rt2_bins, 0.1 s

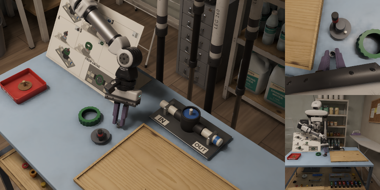R 677 179 27, 42 17 -89, 38 -92 0, 16. Base. Camera 1258 893 1018, -51 -52 -69, -71 70 -1

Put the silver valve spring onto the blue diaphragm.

0 125 131 139 128 128 132 255 128 128 128
